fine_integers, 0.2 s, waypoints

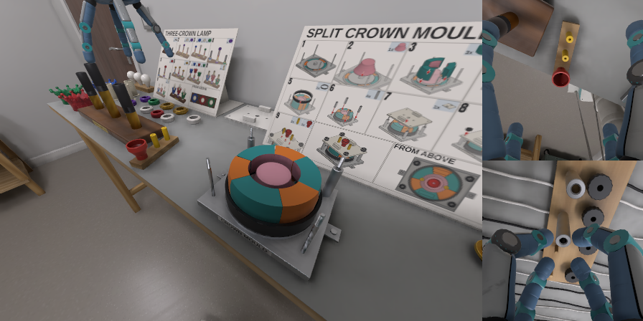R 89 -794 98, 0 1 -100, -59 81 0, 27, tips 0 -20 123, 21 0 123, 0 20 123, -20 0 123. L 504 313 219, 0 -1 -100, 74 -67 0, 126, tips 0 73 123, 73 0 123, 0 -72 124, -73 0 123. Base. Head 11 38. Camera 160 17 251, 77 16 -62, 20 -98 0
8874,-79361,9779,-9676,29863,94,2721,0,-2034,12349,2075,0,12282,0,2027,12262,-2031,0,12342,50359,31311,21887,28654,12759,-94,12610,0,7297,12344,7267,0,12304,0,-7200,12354,-7285,0,12309,0,0,0,1996,6674

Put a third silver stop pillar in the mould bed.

8976,-79341,9726,-9551,29909,97,2694,0,-2032,12353,2085,0,12278,0,2094,12261,-2021,0,12346,50371,31312,21879,28654,12758,-95,12610,0,7288,12348,7210,0,12330,0,-7294,12324,-7284,0,12330,24,-2,1,1991,6673
